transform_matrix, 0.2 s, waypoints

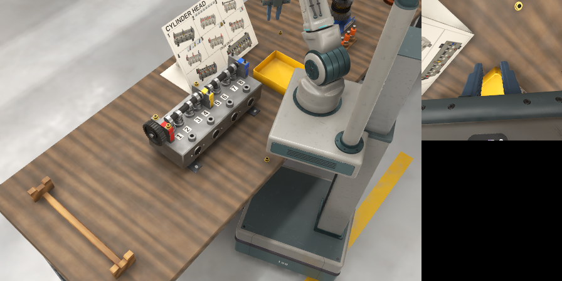R 332 -405 160, -1 1 -100, -87 -50 0, 27. Base. Camera 25 1101 1312, 22 -57 -80, -93 -36 0
matrix: 0.495 -0.869 -0.009 0.332 -0.869 -0.495 0.013 -0.405 -0.016 0.001 -1.000 0.160; gripper: 0.027
base: 0.000 0.000 0.000

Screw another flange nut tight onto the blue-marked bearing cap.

matrix: 0.658 -0.753 -0.008 0.320 -0.753 -0.658 0.004 -0.452 -0.008 0.004 -1.000 0.131
